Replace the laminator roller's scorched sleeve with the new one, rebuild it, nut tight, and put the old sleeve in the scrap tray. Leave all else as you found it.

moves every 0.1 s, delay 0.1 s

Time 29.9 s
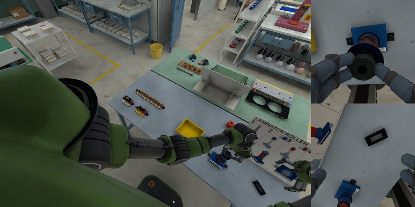C554 R668687270499600500490500401100t500441645i512558646m488558646e588651222 L613700300490599507576512436024t500522644i512481646m488481646e521638286

L500498501500424497500
L500498501500445497500
L499498501501469497500
L499498500501487498500
hold
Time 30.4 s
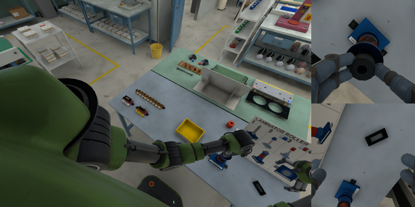C554 R668687270499600500490500401100t500441645i512558646m488558646e588651222 L614700300490600500600510500024t500522644i512481646m488481646e516642282

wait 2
Lt500482494i500515495m500512496
L499498500500502500500t500491497i500508498m500506498
L499498500500504500500t500499500i500501500m500501500
L498498500500518500500t500501500i500499500m500499500
L498498500500539500500t500502500i500498500m500498500
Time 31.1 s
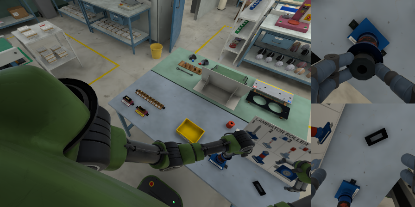C554 R668687270499600500490500401100t500441645i512558646m488558646e588651222 L614700300490600500599510499027t500523645i512479647m488479647e517641282

L498499500500558500500t500503500i500497500m500497500
L498499499500569500500t500503500m500497500
L498499498499574500500m500497500
L499498498499575499500t500501499i500498499
L499498499499576499500
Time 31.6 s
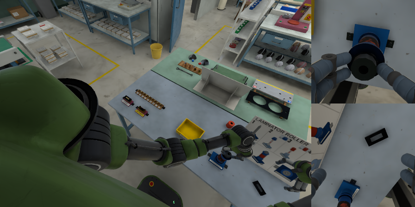C554 R668687270499600500490500401100t500441645i512558646m488558646e588651222 L613700300493599510559512420035t500527645i512476647m488475647e523636287

L499498498500576500500t500499500i500498500m500498500
L498498498500576501500t500500501i500498500
L498498498501575501500
L497498498501575500500
L496498499501575500500
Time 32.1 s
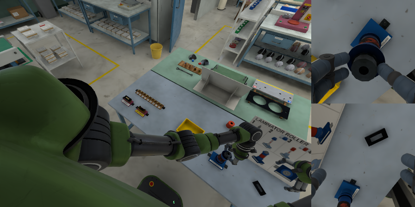C554 R668687270499600500490500401100t500441645i512558646m488558646e588651222 L613700300506599512460513409037t500528645i512473646m488474647e535624289

L496498499501575500500
L496498500501576500500
L496498500500576501500
L496499500500576501500
L497498500500575502500
